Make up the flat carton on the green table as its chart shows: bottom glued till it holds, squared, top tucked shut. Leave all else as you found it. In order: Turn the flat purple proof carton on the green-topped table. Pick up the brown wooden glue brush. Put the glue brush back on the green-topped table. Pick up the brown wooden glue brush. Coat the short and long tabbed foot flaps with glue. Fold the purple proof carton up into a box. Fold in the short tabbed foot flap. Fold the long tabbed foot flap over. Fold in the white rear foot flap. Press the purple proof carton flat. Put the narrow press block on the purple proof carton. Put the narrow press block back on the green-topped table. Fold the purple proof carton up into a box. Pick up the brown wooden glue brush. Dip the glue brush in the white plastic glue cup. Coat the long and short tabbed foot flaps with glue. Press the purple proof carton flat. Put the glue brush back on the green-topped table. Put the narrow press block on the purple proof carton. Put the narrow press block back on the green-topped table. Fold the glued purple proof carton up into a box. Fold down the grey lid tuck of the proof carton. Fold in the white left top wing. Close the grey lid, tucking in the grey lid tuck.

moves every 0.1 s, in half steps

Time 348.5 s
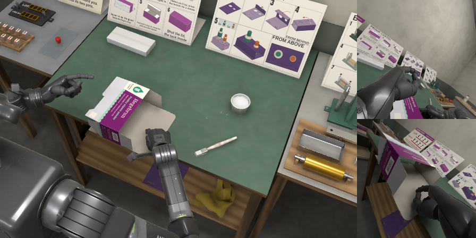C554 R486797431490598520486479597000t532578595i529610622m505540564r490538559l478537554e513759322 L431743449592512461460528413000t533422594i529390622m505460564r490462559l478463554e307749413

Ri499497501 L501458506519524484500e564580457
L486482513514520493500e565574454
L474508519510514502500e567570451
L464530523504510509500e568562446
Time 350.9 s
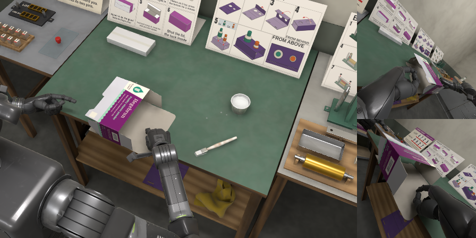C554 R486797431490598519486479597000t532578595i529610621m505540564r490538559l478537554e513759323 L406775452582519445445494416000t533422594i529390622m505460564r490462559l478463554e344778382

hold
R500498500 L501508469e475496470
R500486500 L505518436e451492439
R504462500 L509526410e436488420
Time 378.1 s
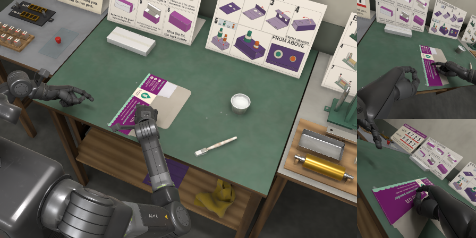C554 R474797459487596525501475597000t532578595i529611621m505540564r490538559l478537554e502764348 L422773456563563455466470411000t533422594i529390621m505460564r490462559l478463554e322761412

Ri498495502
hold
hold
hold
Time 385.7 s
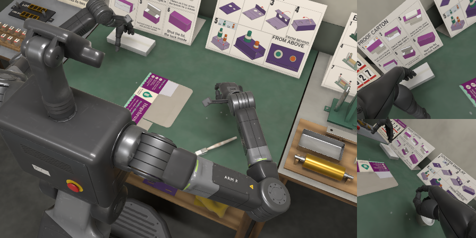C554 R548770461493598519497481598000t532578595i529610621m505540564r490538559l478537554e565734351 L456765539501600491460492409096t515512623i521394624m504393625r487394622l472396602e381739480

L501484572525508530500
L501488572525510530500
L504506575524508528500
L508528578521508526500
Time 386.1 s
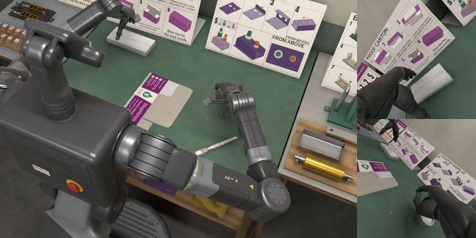C554 R548770461493598519497481598000t532578595i529610621m505540564r490538559l478537554e565734351 L456765555482598507456498410096t515512623i521394624m504393625r487394622l472396602e390732484

L514560568514504516500
L517574554
L512560530
hold
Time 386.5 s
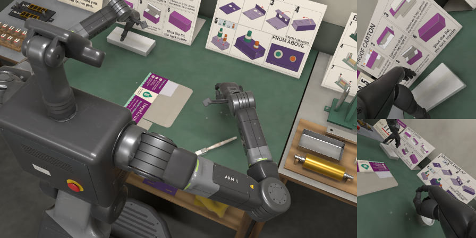C554 R548770461493598519497481598000t532578595i529610621m505540564r490538559l478537554e565734351 L459776564476597511455499411096t515512623i521394624m504393625r487394622l472396602e401732484

L500504500
hold
hold
hold
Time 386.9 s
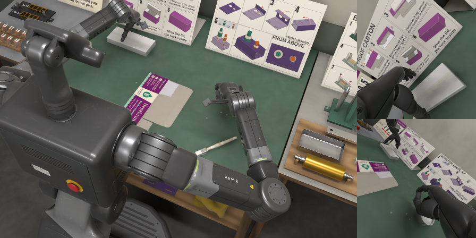C554 R548770461493598519497481598000t532578595i529610621m505540564r490538559l478537554e565734351 L459776564477597511455500411096t515512623i521394624m504393625r487394622l472396602e401732484

hold
hold
hold
hold
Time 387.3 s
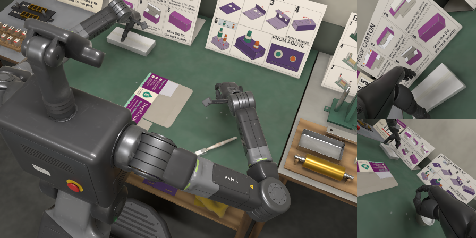C554 R548770461493598519497481598000t532578595i529610621m505540564r490538559l478537554e565734351 L459776564477597511455500411096t515512623i521394624m504393625r487394622l472396602e401732484

hold
hold
hold
hold
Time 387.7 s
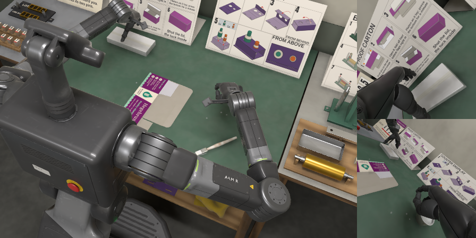C554 R548770461493598519497481598000t532578595i529610621m505540564r490538559l478537554e565734351 L459776564477597511455500411096t515512623i521394624m504393625r487394622l472396602e401732484

L497510499
L497524499
L498534501500502500500
L500532500
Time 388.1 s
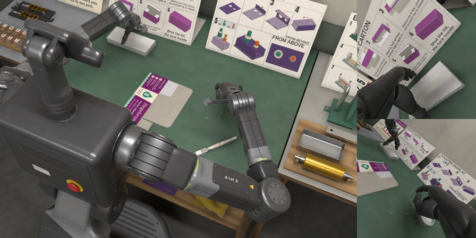C554 R548770461493598519497481598000t532578595i529610621m505540564r490538559l478537554e565734351 L459781564477597511454500411096t515512623i521394624m504393625r487394622l472396602e401733483

L500532500
L500532500
L498532501
L497530499
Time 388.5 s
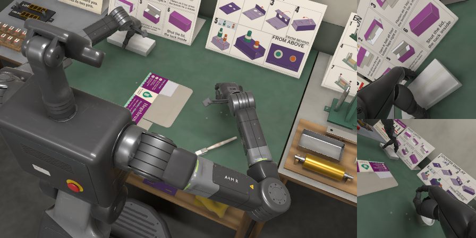C554 R548770461493598519497481598000t532578595i529610621m505540564r490538559l478537554e565734351 L459788565477597511454500411096t515512623i521394624m504393625r487394622l472396602e403735482

L497520499
hold
hold
hold
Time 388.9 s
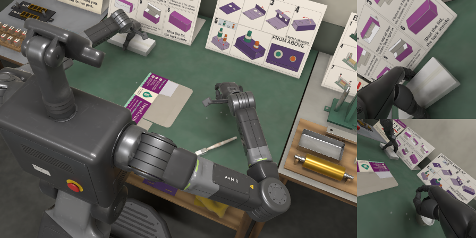C554 R548770461493598519497481598000t532578595i529610621m505540564r490538559l478537554e565734351 L459790565477597512454500411096t515512623i521394624m504393625r487394622l472396602e404736481

hold
hold
L496496500
hold
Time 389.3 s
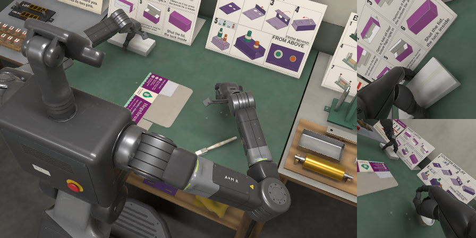C554 R548770461493598519497481598000t532578595i529610621m505540564r490538559l478537554e565734351 L459789565477597512454500411096t515512623i521394624m504393625r487394622l472396602e404736481

hold
hold
Lt500497501i500507501m500503500r500503500l500502501
Lt500492501i500513501m500509500r500508500l500506503
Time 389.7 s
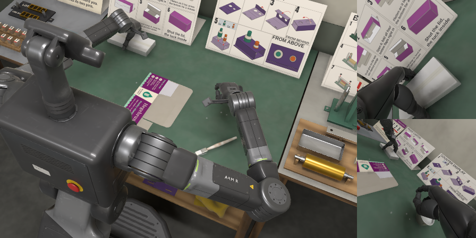C554 R548770461493598519497481598000t532578595i529610621m505540564r490538559l478537554e565734351 L459789565477597512454500411096t515511623i521399625m504395625r487396622l472397603e403736481

L497498499t500489501i500514501m500512500r500512500l500508504
Lt500488500i500506500m500512500r500512500
Lt500497501m500499500r500506500l501505502
Lt500483502i500510501m500500501
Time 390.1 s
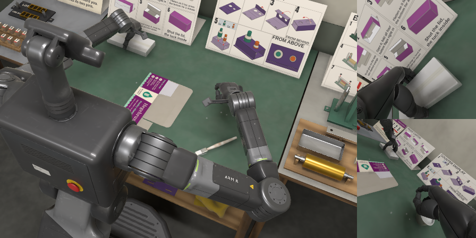C554 R548770461493598519497481598000t532578595i529610621m505540564r490538559l478537554e565734351 L458790565477597512454500411084t515503624i521406625m504404625r487406621l472406607e403736481

Lt501466501i499518501m500505500r500504500
Lt502458498i499522500m500509500r500506500
L497498499i499523500
Lt502459495i499526499m500510499r501507501l500502501
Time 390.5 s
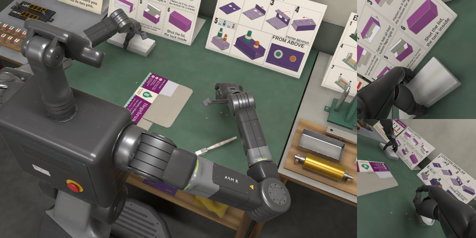C554 R548770461493598519497481598000t532578595i529610621m505540564r490538559l478537554e565734351 L458789565477597511454500411079t515500625i521406625m504405626r487405621l473407607e403736481

hold
hold
hold
hold
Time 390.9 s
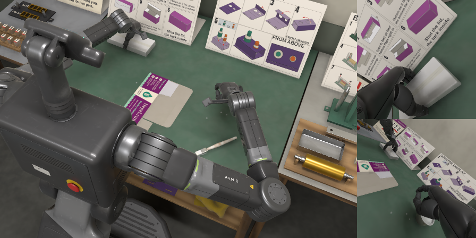C554 R548770461493598519497481598000t532578595i529610621m505540564r490538559l478537554e565734351 L458790565477597512454500411079t515500625i521406625m504405625r488405622l473408608e403736481

L497492499
L497486499
L498480501
L498472501t500460496i500526499r500506500
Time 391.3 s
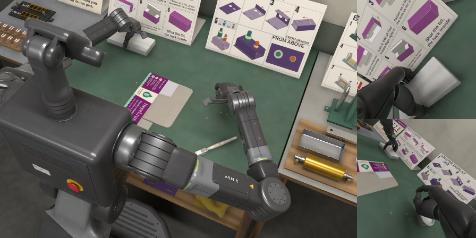C554 R548770461493598518497481598000t532578595i529610621m505540564r490538559l478537554e565734351 L458788565477597511454500411079t517500625i521406625m504405625r488406622l473408608e403736481

L499452498
L498432492502502499500e479480512
L502430472500514500500e460488510
L504448447500528500500e444504502
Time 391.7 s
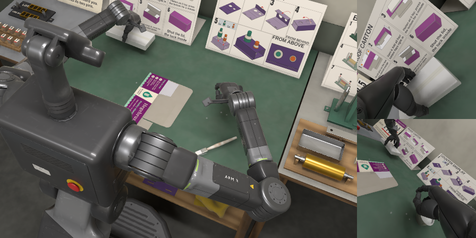C554 R548770461493598519497481598000t532578595i529610621m505540564r490538559l478537554e565734351 L459778562478597513450500414079t516500625i521406625m504405625r487406622l473408608e399733483

L506472429498538501500e436518495
L505486422500542500500t499460496r501507500e436520490
L506494420500544500500e441518488
L508496419499544498500e445516486
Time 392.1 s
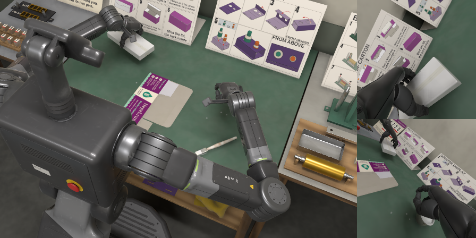C554 R548770461493598519497481598000t532578595i529610621m505540564r490538559l478537554e565734351 L460775548482596519428500431079t516500625i521406625m504405625r488406621l473408608e386737482

L509494421499544498500e450510488
L509496421497544499500
L507496421498544501500
L507496421498544501500
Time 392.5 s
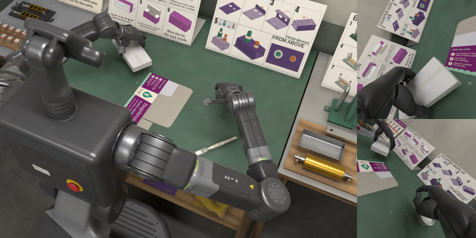C554 R548770461493598519497481598000t532578595i529610621m505540564r490538559l478537554e565734351 L462775533488596523411500454079t516500625i521406625m504405625r488406621l473408608e377739479

L507496421500542500500t498460496
L509496421499544498500
L507496421499542498500
L508494423499542498500
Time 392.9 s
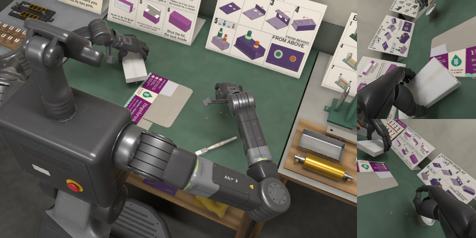C554 R548770461493598519497481598000t532578595i529610621m505540564r490538559l478537554e565734351 L464775519495596526402500480079t515500625i521406625m504405625r488405621l473408608e371739477

L507494421500544500500
L507496421498544501500
L506494424498542501500
L506496424498542501500
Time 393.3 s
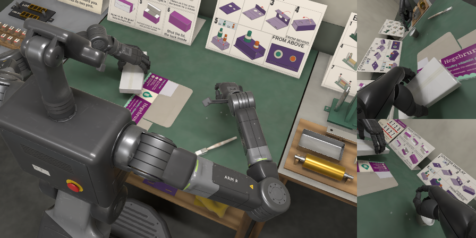C554 R548770461493598519497481598000t532578595i529610621m505540564r490538559l478537554e565734351 L466775504502597526400500509079t515500625i521406625m504405625r488405621l473408608e368739476

L506494424500544500500
L507496421500544500500
L506500424500542500500
L506508429500538500500
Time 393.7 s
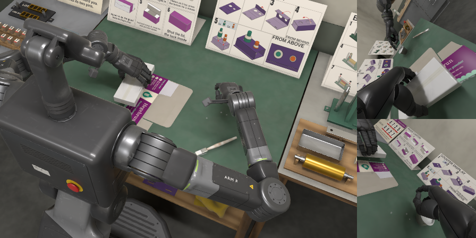C554 R548770461493598519497481598000t532578595i529610621m505540564r490538559l478537554e565734351 L468775490509596525407500537079t515500625i521406625m504405625r488405621l473408608e367739476

L503520450499528498500
L502534471497516499500
L499544489
L500544496
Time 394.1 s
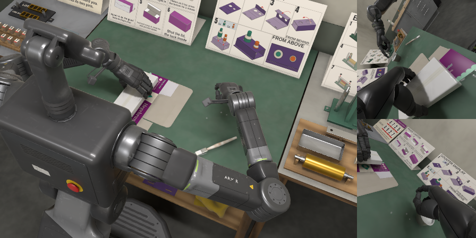C554 R548770461493598519497481598000t532578595i529610621m505540564r490538559l478537554e565734351 L469783484512597522411500546079t515500625i521406625m504405625r488405621l473408608e367742474

L497532499500500500500t501460496m500510500r500508501
L499516498
L497508499
L499504498
